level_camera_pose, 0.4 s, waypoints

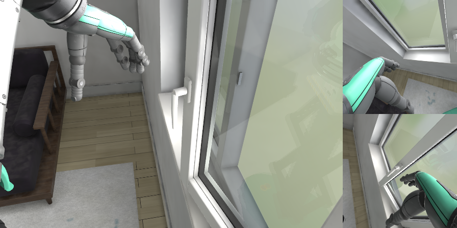R -109 227 393, 0 100 0, 56 0 83, 96, tips 15 -12 123, 21 106 124, 4 106 125, -13 107 122, -28 104 102. L -301 171 632, 0 100 0, -56 0 -83, 96, tips 15 12 123, 21 -106 124, 4 -106 125, -13 -107 122, -28 -104 102. Camera 1704, 1 61 79, 100 -1 0
R473557348500600500556500583096t500500500i500500500m500500500r500500500l500500500 L425543408500600500444500417096t500500500i500500500m500500500r500500500l500500500

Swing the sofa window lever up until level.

R473557348500600500556500583086i496500500m500456485r500458494l502476507
